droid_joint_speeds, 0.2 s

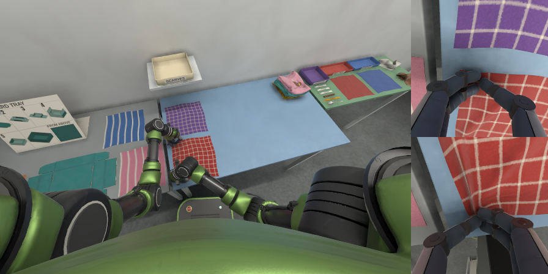R joints -54 -4 98 28 -67 131, 282 133 775, 0 -2 -100, 14 -99 2, 0, tips 0 -6 142, 12 6 144, -12 7 144. L joints 3 7 86 38 -85 101, 525 179 776, -1 2 -100, 25 -97 -2, 0, tips 0 7 143, 12 -7 145, -12 -7 145. Torso joints 646. Base. Camera 97 -2 1634, 48 -2 -88, -4 -100 0

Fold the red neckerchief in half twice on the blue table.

[0.01, -0.01, 0.01, 0.01, -0.01, -0.01, 1.00, 0.000, 0.000, 0.000, 0.000, -0.005, -0.001, 0.000, 0.000, 0.000, -0.02, 0.00, 0.00, 0.00, 0.01, 0.01, 1.00, 0.000, -0.028, -0.013, 0.000, 0.020, -0.009, 0.000, 0.021, -0.009, 0.000, 0.000, 0.000, 0.00]
